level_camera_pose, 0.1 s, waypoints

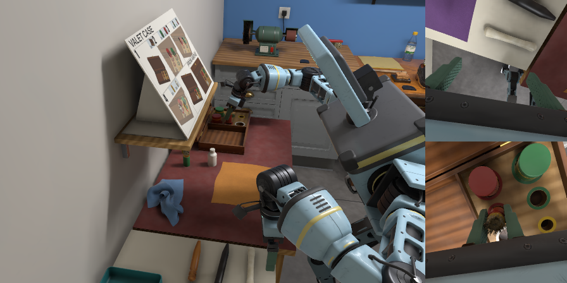R 85 750 1471, -32 94 11, 33 0 94, 26. L 153 687 610, 1 100 -1, 6 1 100, 110. Base. Camera 818, 1 52 85, 100 -2 0
R521687618468594511533500594026 L538672403501600499506501600110 B500500500

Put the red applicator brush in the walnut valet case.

R521690618468594511533500594001 L538672402500600500506500600110 B499500500
